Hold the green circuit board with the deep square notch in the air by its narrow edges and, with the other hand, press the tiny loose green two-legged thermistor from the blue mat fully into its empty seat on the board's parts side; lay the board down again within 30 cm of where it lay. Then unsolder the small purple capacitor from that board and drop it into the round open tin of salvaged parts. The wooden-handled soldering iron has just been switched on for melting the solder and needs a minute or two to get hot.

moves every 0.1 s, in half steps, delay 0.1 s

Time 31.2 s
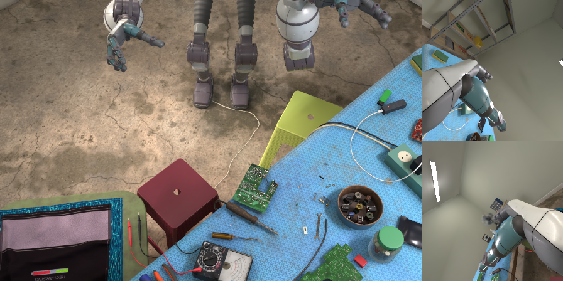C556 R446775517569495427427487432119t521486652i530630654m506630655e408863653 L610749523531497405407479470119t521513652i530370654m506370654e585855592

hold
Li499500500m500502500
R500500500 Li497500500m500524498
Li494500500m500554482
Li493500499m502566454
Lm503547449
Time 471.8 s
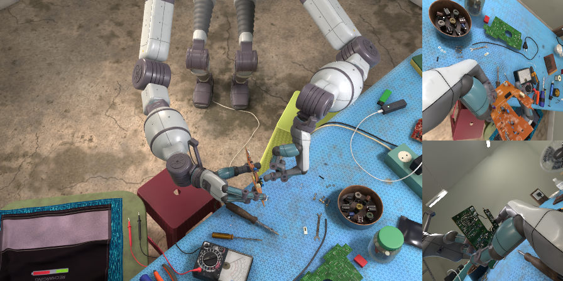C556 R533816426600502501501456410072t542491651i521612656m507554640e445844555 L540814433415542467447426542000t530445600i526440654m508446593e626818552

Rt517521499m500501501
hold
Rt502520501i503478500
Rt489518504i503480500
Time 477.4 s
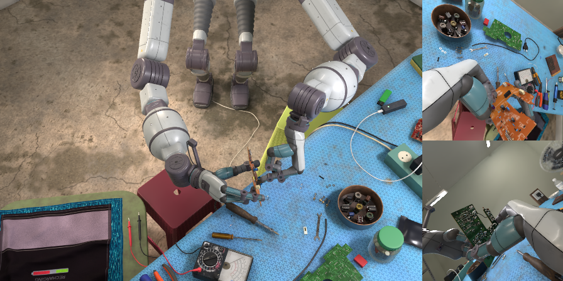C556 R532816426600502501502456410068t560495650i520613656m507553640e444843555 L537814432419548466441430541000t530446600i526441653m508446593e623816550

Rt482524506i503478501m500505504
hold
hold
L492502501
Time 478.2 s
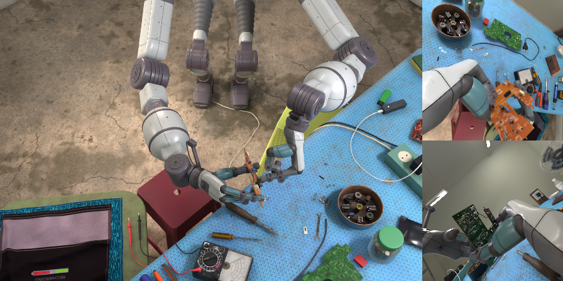C556 R532816426600502501502456410072t547493652i521614656m507555642e444843555 L537814432419548465441430540000t530446600i526440654m508446593e622816550

Rt509526502m500497498
Rt509526501m500497498
Rt502525503i503479501m500500502
Rt492523504m499504505
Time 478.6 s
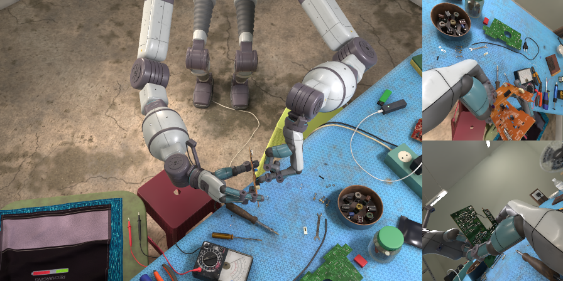C556 R532816426600502501502456410067t559494651i520613656m507550637e444843555 L536815432419548466441430540000t530446600i526441654m508446593e622816550

Rt483522506m499507507
hold
hold
L488506500501502506500
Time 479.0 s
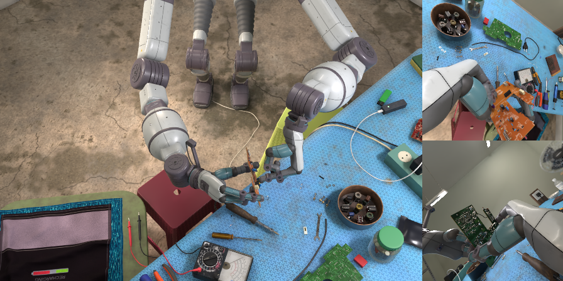C556 R532816426600502501502456410071t547492652i521614656m507553641e444843555 L536815432419548465441430540000t530446600i526440654m508446593e622816550

L484508499500504512500
L482512499499504514500
L480512498500506514500e497514504
Rt508525503m500502500 L478512498501506514500
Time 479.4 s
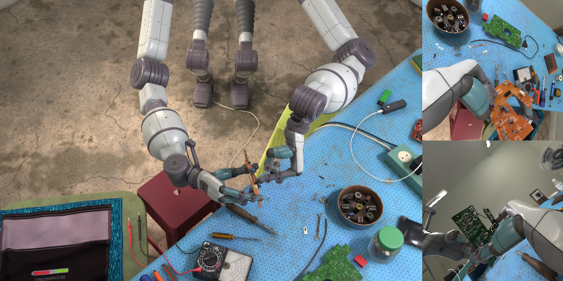C556 R531816426600502501502456410072t545491653i521613656m507553641e443843555 L536815432415541466447426541000t530446600i526440654m508446593e623819551

Rt511525502 L476512500501506514500
Rt512525501m500504502 Li500501499
Rt505524502m500507507 L480506500499502504500
Rt497523504m500508507 Li500499500
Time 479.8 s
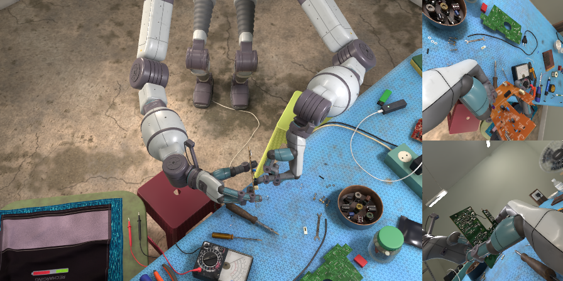C556 R531817426600502501502456410068t559494651i520612656m507551636e443843555 L535816432412535468454422542000t530446600i526442653m508446593e623821552

Rt487522505m500509508
Li500498500
hold
Li499497500
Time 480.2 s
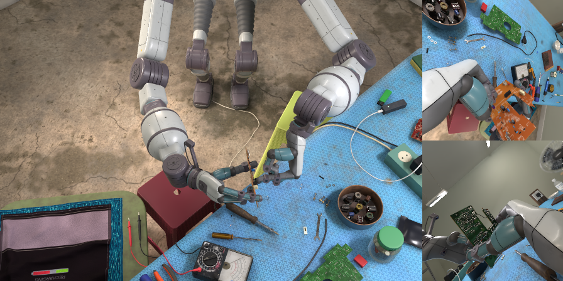C556 R531816426600502501502456410070t552493652i521613656m507553637e443843555 L535816432412534468454422542000t530447600i526442653m508446593e623821552

hold
L480506500i499497501
L478508498501506504500i499496501
L476512498501508506500
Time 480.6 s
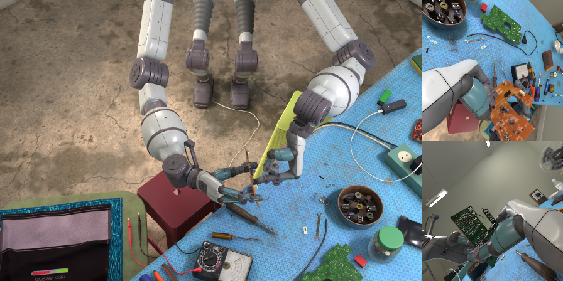C556 R530816426600502501502456410070t551492652i521613656m507553637e443842555 L535816432412534468454422542000t530446600i526441653m508446593e623822552

L472514497501508508500
L468516496501508508500i499495501
Rt500524503m500502504 L464516498501508508500i499494501
Rm500501504 L462514497501508506500i499493501
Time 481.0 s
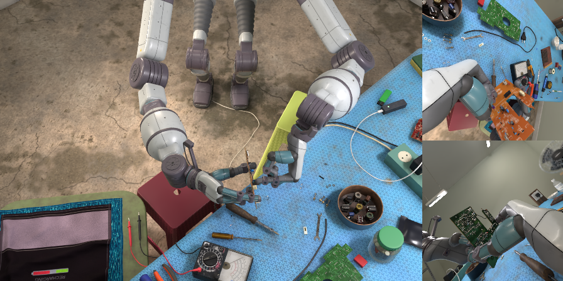C556 R530817425600503501502456410071t551492652i521613656m507553636e443842555 L534817431409529472461419544000t530447600i526442653m508446593e622824552

hold
Li499492502
Rt497523504m499509508 L471508501i499491502
Rt495523504m499512510 Li498490502
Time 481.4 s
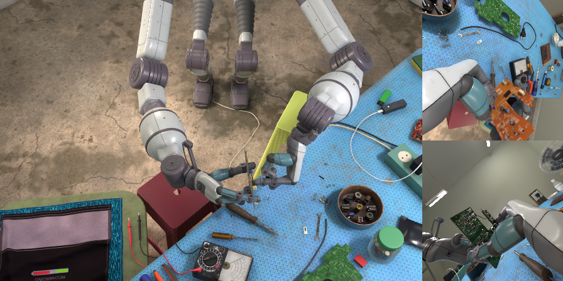C556 R529817425600503501502456410067t553493651i521613656m507548633e443842555 L533818431408527474463418544000t530447600i526442653m508446593e622824552

Li498490502
Li498489502
L469506501
L464508500502504502500i498488502
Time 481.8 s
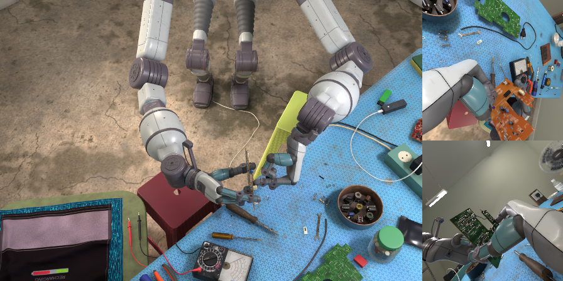C556 R529817425600503501502456410068t550493652i521613656m508548632e443842555 L533818431408527474463418544000t530446600i526441653m508446593e621824552

L458510499501504504500
L452512497501504504500i498488503
L448512497499504506500
L445512498499504508500i498487503
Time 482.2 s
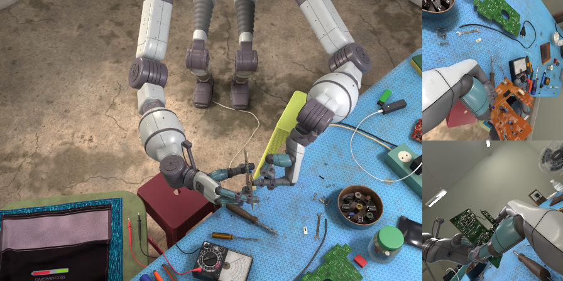C556 R528817425600503501502456410068t550493652i521613656m508549631e442842555 L531818430407525474465417544000t530446600i526441654m508446593e620826552

Rt500523503m499505507 L443512498501506508500
Rm499507507
Rm499509509 Li498486503
Rt498523503m498511510 L453506502
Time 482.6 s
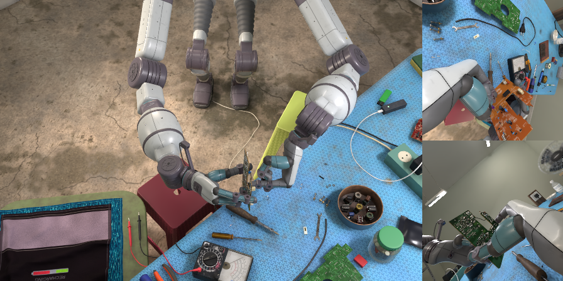C556 R527817425600503501503456410067t552493652i521613656m508548629e441842555 L529819430406522475469416545000t530446600i526440654m508446593e619827552

Rt497522504m500511510 Li498486503
Rt496522504m500511510
hold
L461504501
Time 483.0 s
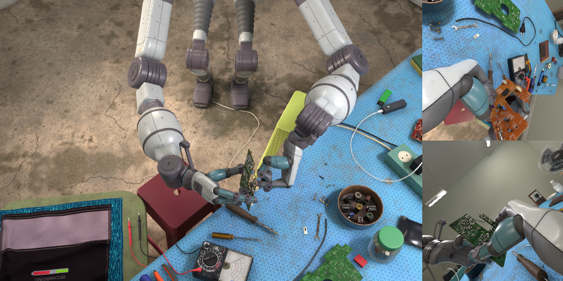C556 R527817425600504501503456410069t550493652i521614656m507550628e441841555 L529819430406522474469416545000t530446600i525438654m508446593e619827552

L495498505i498488502
Rt500514501m501498503 L540490505e528492511
Rt501509500m500492499 L562488503i499491501
R506502501t501510500m501492499 L558490496
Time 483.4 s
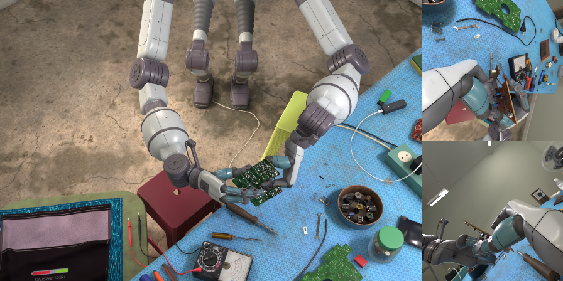C556 R533816426600503502503455411038t549515655i524592657m507554634e444843555 L534818431405521476470416545000t530445599i524431656m508446593e623826554

Rt500507500 L531490473i499493501
R500500500t499507500m500502505 L507486450i501504499
Rm499504506 L473486457i501509498
Rm499505505 L451488477i501509498
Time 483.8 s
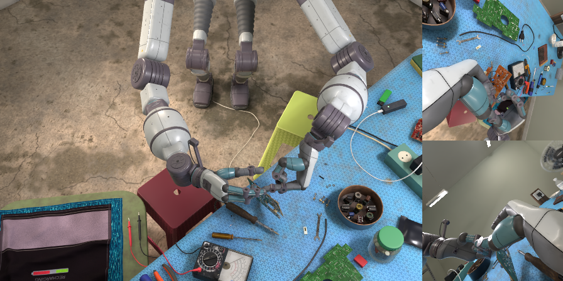C556 R533816426600502501502456410027t549525655i523592657m508551637e444843555 L539816424405521477470416545000t530445600i525433656m508446593e619823550

L463494491i501505499
Rm500502502 L502500500500500500500
Li501503499
Rm500501501 L506502501i500502499
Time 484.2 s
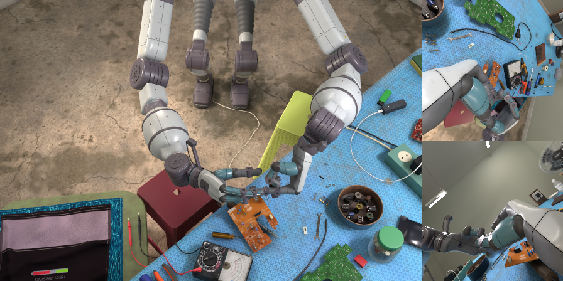C556 R533816426600502500501456410027t549526655i523592657m507554641e444843555 L536815423405522476470416545000t530445600i526440654m508446593e617822549

hold
R500500500 L498498502
Li500499500
L500500500
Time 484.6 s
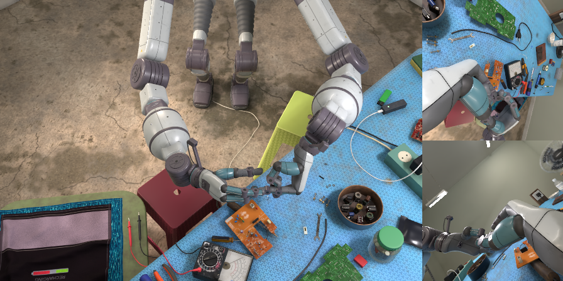C556 R533816426600502501501456410026t549526655i523592657m507554640e444843555 L536815423405521476470416545000t530446600i526440653m508446593e617822549

hold
hold
hold
Li499498501
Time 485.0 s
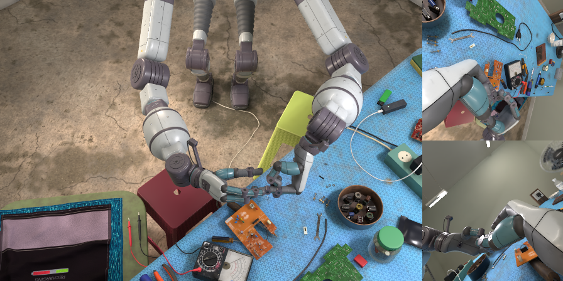C556 R533816426600502501501456410026t549526655i523592657m507554640e444843555 L536815423405521477470416545000t530446600i526440654m508446593e617822549

hold
Rt496502500i500495499m500499496 Li499499500
R494498499t473509498i500489498m501499455 L506498501
R484496499t474505498i499494498m501505447 L515492505
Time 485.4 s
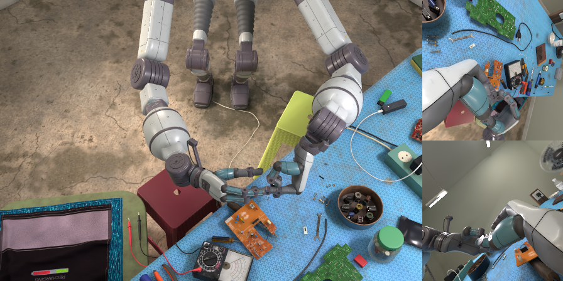C556 R533816426600502501501456410023t546528655i524589656m507552636e444843555 L535815423405521477470416545000t530446600i526440654m508446593e617822549

R467494500t482498498i499501499m501506467 L529486507i500499500
R457492500t494491499i498508500m501503495 L539480509500502500500
R441490502t498489500i498510500 L537480509495508495500
R426486503502500500500t499489500i499511500 L529484507490518490500
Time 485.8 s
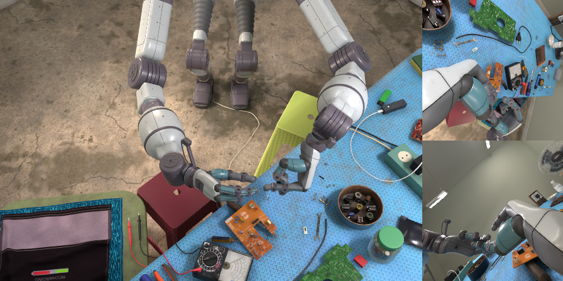C556 R525814426600502501501456410025t522527653i522590655m509555592e438843556 L542811424405522477470416546000t530446600i526440654m508446593e621821550

R424488515509498497500t500489500i500511500e432498516 L514492502486526485500
R435492533519494495500t500489500i500511500 L498498500484530485500
R457500547525492494500t500489500i500511500 L488504498482530485500
R478502553530490493500t500489500i500511500 L488502498482530485500
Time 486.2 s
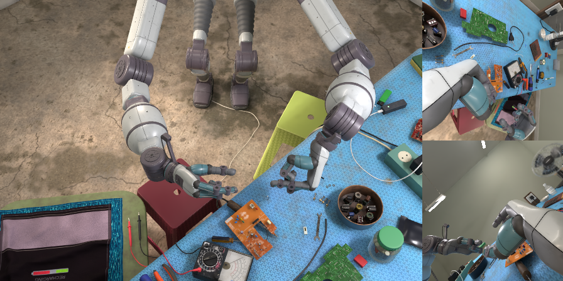C556 R510812432600499503503467406049t521511654i521606655m509554593e422844561 L544811426405531495472427562000t530446600i526440654m508446593e620817548

R492504555530490493500t500489500i500510500 L491502496483530483500
R494506556530490493500t500489500i500510500 L488504498485530483500
R494508556532490493500t500488500i500510500e428484530 L486502498484530485500
R494508556532490493500t500489499i500510499e428476528 L488502498482528485500
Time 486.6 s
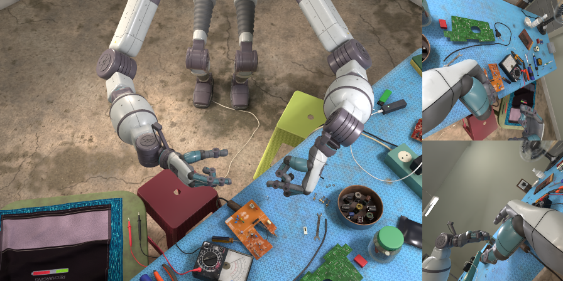C556 R508814444599493509508489401071t521496654i521620655m509554593e407843568 L541812426410543511480438576000t530446600i526440654m508446593e615813545

R494506554530490493500t500490498i500509498e434474527 L486502500482528485500
R495506550530490493500i500506498e443474522 L486502499484530485500
R493506539531490495500e450470517 L486502498485530483500
R493506529531490495500e462468509 L486502498483528483500
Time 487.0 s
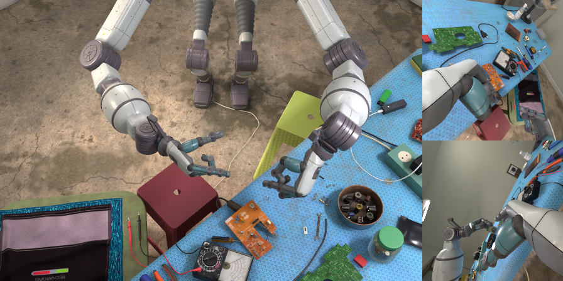C556 R507815454598486512514509401084t521487652i521629653m509554593e394837573 L539813426418553522490448585000t530446600i526440654m508446593e610809541

R495500519530490493500t501499500e471468503 L486502499482528485500
R496500511530490493500e482474499 L488502500482530485500
R495502505529492495500e490484498 L486502499482530485500
R495504503531492495500 L484502499485528483500
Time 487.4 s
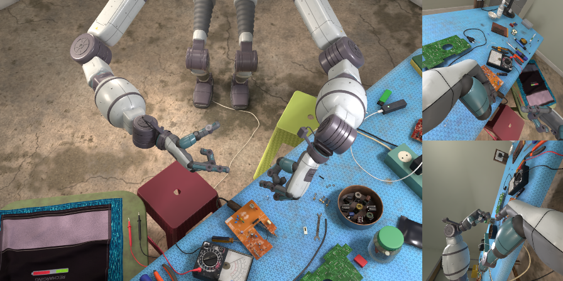C556 R506815458596477515522533408086t522486652i521629653m509554593e390832574 L536814426433567531505462592000t530446600i526440654m508446593e605804538

R495502505532490493500 L484504499485528483500
R495500505530490493500 L482506497482530485500
R497504506529490495500 L483512493482530485500
R495502505529492495500e498496500 L481514491483528483500
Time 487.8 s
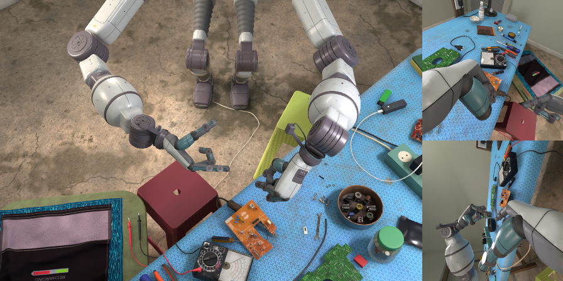C556 R505815459594469515530552420086t522486652i521629653m509554593e388828573 L533816426449579535522472594000t530446600i526440654m508446593e599800536

R495500507532492493500 L477516492485528483500
R497502508532490493500 L479514490484530485500
R495500505530490493500 L477516490482530485500
R497502506530490493500 L479518490482528485500
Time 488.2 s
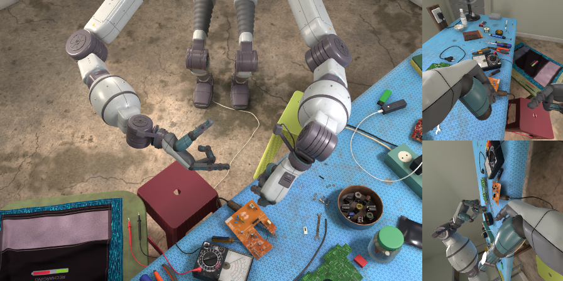C556 R504815461592462513536565433086t522486652i521629653m509554593e387827573 L530819424465587535537479591000t530446600i526440654m508446593e591796533

R495504507529492495500e502502498 L479516492483528483500
R495500507529492495500e504506501 L479516492483530483500
R497502508532490493500e504506499 L477518492482530485500
R497500508532490493500e507510497 L479520490482530485500
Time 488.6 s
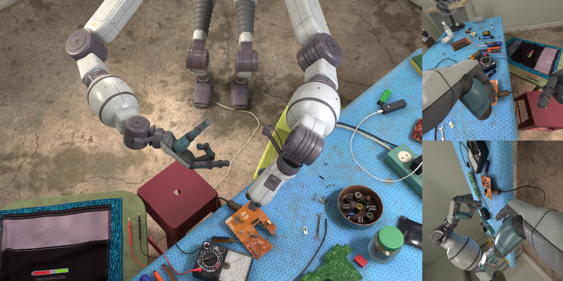C556 R503815462589455509544578455086t522486652i521629653m509554593e388827572 L526824422485595527555486582000t530446600i526440654m508446593e584794531

R497502508530490493500e506510499 L479520492485530483500
R495502507530492493500 L479516492485528483500
R495500507530492493500e504500499 L479514494484528485500
R495500507530490493500e508510499 L483516495484526487500
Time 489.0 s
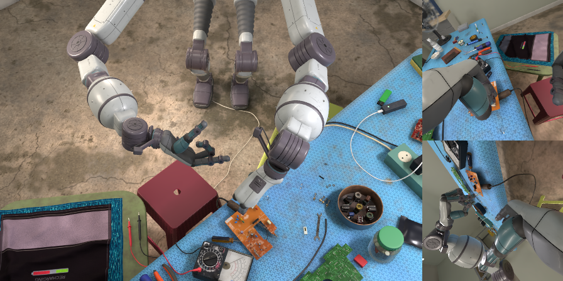C556 R501815463586449503550583476086t522486652i521629653m509554593e389828572 L522828420501598517570487570000t530446600i526440654m508446593e577792530

R497502506530490493500e511512498 L485514493486522489500
R497504508531490495500e508512499 L487514496490516490500
R497500506523494496500e508510499 L492506499495510495500
L498502500498504498500
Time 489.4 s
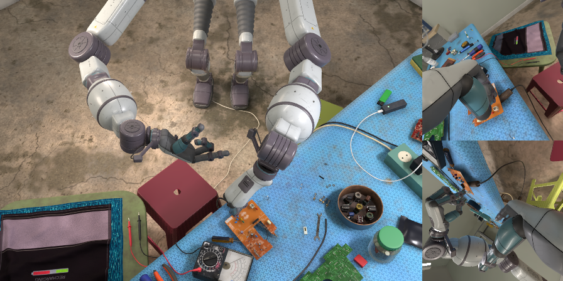C556 R500815465584446497554584498086t522486652i521629653m509554593e390831572 L519831418510599509578487562000t530446600i526440654m508446593e575793530

hold
hold
hold
hold
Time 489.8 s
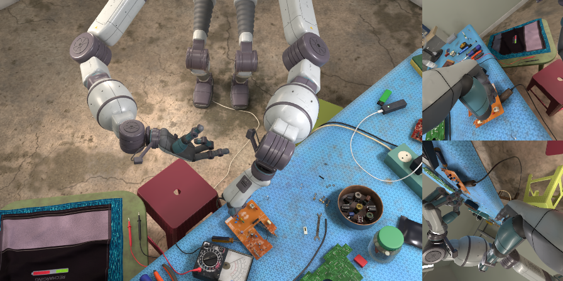C556 R501815465584446497554584498086t522486652i521629653m509554593e391831572 L520831418510599509578487561000t530446600i526440654m508446593e574792530

Lt500499505i499493502m500500502
Lt498504527i498474505m499498518
Lt495528549i498452504m498476546
Lt493558546i501445500m498448555
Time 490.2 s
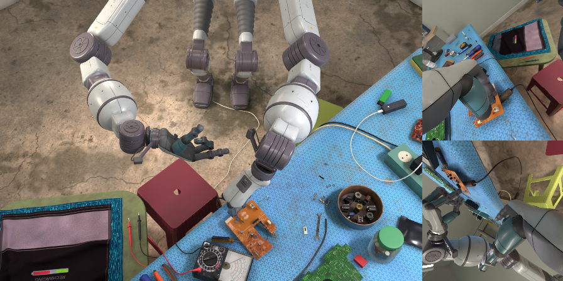C556 R501815465584446497554584498086t522486652i521629653m509554593e391831572 L520831418510599509578487561000t528447618i525427657m508445606e574792530

Lt494561523i505453495m499437538
Lt497538503i505474495m500455514
Lt499516498i504487497m500475501
Lt500507499m500486500
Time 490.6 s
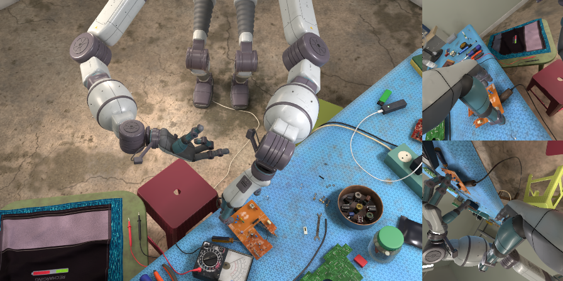C556 R501815465584446497554584498086t522486652i521629653m509554593e391831572 L520831418510599509578487561113t522510653i529375655m506378654e574792530

hold
hold
hold
hold
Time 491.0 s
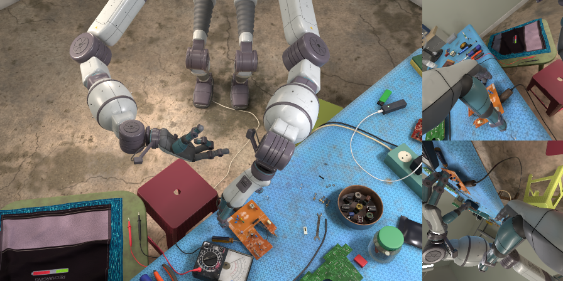C556 R501815465584446497554584498086t522486652i521629653m509554593e391831572 L520831418510599509578487561119t522514652i530370653m506370655e574792530

hold
hold
hold
hold
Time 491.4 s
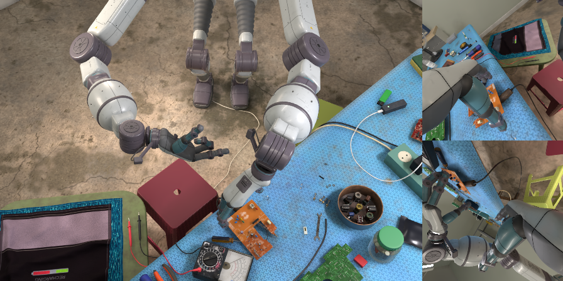C556 R501815465584446497554584498086t522486652i521629653m509554593e391831572 L520831418510599509578487561119t522514652i530370653m506370655e574792530

hold
hold
hold
hold
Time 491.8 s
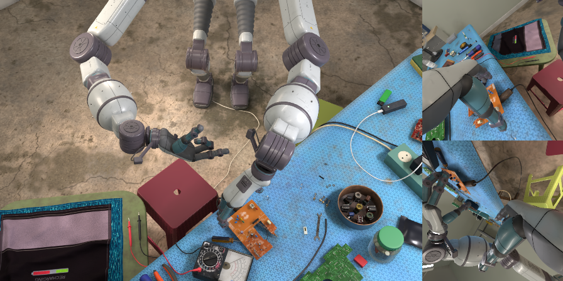C556 R501815465584446497554584498086t522486652i521629653m509554593e391831572 L520831418510599509578487561119t522514652i530370653m506370655e574792530

hold
hold
hold
hold
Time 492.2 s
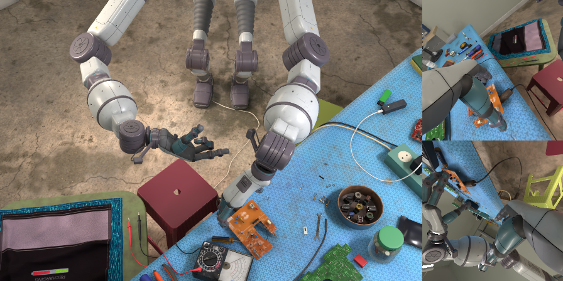C556 R501815465584446497554584498086t522486652i521629653m509554593e391831572 L520831418510599509578487561119t522514652i530370653m506370655e574792530

hold
hold
hold
hold
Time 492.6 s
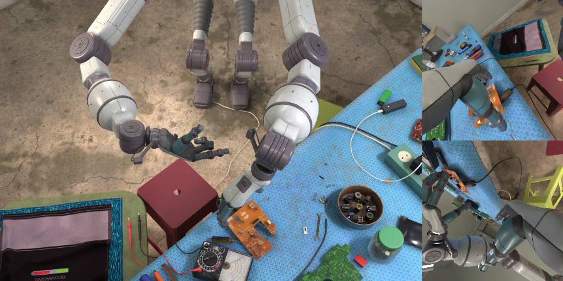C556 R501815465584446497554584498086t522486652i521629653m509554593e391831572 L520831418510599509578487561119t522514652i530370653m506370655e574792530

hold
hold
hold
hold
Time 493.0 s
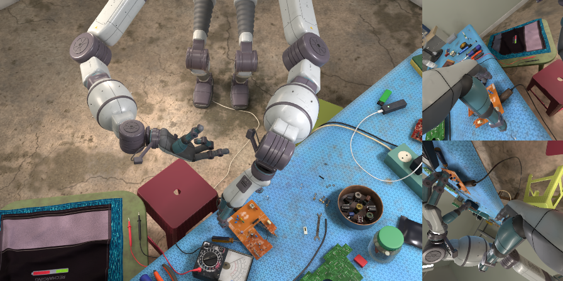C556 R501815465584446497554584498086t522486652i521629653m509554593e391831572 L520831418510599509578487561119t522514652i530370653m506370655e574792530

hold
hold
hold
hold
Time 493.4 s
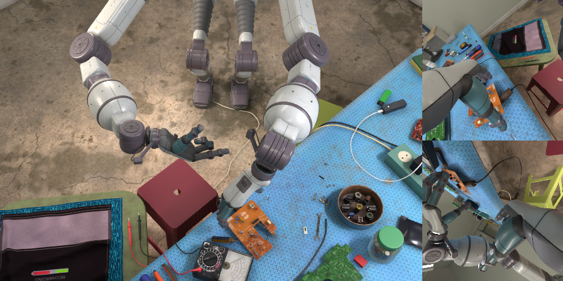C556 R501815465584446497554584498086t522486652i521629653m509554593e391831572 L520831418510599509578487561119t522514652i530370653m506370655e574792530

hold
hold
hold
hold
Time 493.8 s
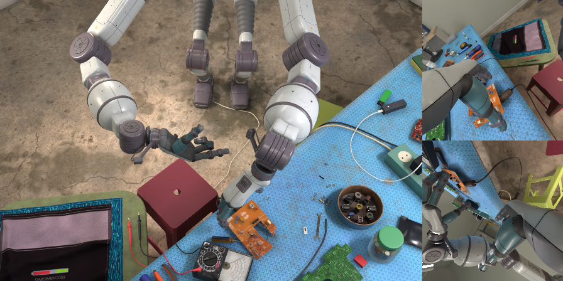C556 R501815465584446497554584498086t522486652i521629653m509554593e391831572 L520831418510599509578487561119t522514652i530370653m506370655e574792530

hold
hold
hold
hold
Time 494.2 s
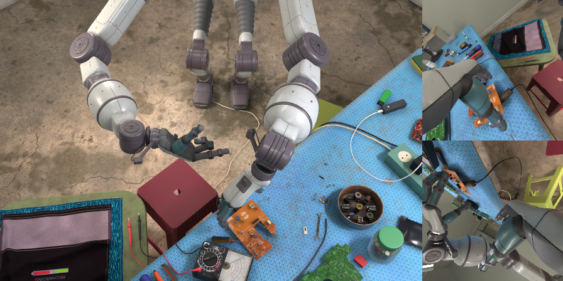C556 R501815465584446497554584498086t522486652i521629653m509554593e391831572 L520831418510599509578487561119t522514652i530370653m506370655e574792530

hold
hold
hold
hold
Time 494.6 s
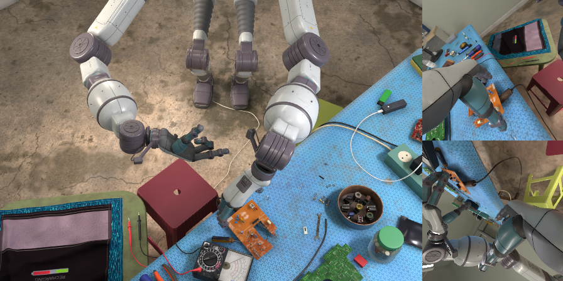C556 R501815465584446497554584498086t522486652i521629653m509554593e391831572 L520831418510599509578487561119t522514652i530370653m506370655e574792530

hold
hold
hold
hold
